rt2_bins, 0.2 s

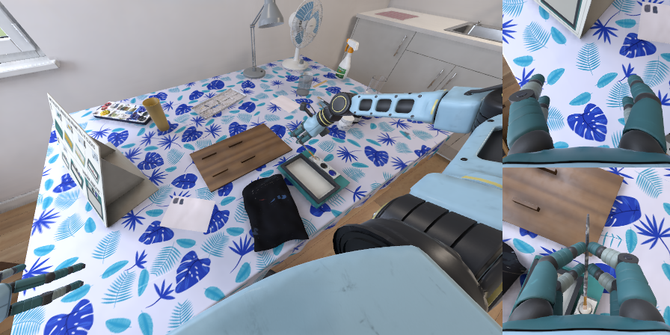R 509 -432 97, 46 26 -85, 50 -87 0, 0, tips 19 -7 130, 19 9 130, -19 8 131, -19 -9 131. L 351 360 122, 46 -21 -86, -42 -91 0, 112, tips 19 66 131, 19 -66 131, -19 -66 131, -19 66 131. Base. Head -26 52. Camera 119 -33 565, 55 -27 -79, -44 -90 0

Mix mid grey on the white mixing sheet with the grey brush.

0 129 129 131 128 128 128 255 128 128 128 128 128 128 128 128 128 128 128 128 128 128 128 128 128 128 0 128 128 128 128 128 128 128 128 128 128 128 128 128 128 128 128 128
